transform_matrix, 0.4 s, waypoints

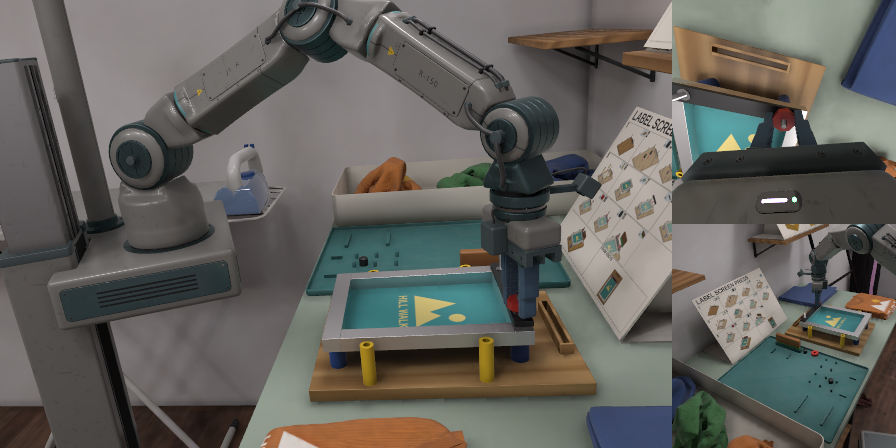R 508 -451 905, 0 0 -100, -3 -100 0, 29. Base. Camera 148 -1045 1256, 20 93 -32, 96 -25 -10
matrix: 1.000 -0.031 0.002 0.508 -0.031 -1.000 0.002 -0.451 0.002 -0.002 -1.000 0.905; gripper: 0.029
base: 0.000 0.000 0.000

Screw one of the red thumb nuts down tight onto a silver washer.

matrix: 0.607 -0.795 0.002 0.509 -0.795 -0.607 0.008 -0.449 -0.005 -0.006 -1.000 0.903; gripper: 0.000
